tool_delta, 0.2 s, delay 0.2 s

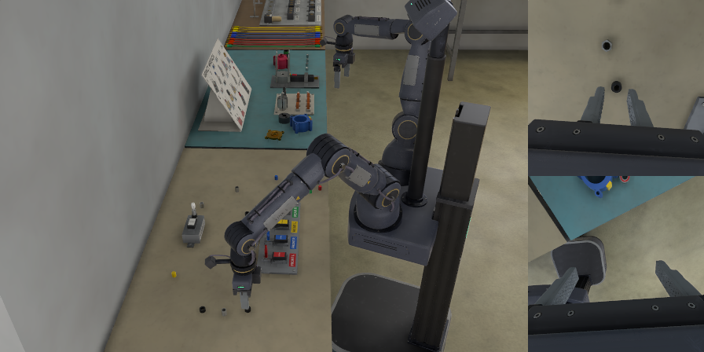R 289 931 2035, 0 100 0, 43 0 90, 110. L -84 1129 1043, 0 100 0, 9 0 100, 32. Base. Camera 1177, -2 57 82, 100 3 0

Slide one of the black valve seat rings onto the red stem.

R500500500500500500500 L500500502500500499500 B500500500
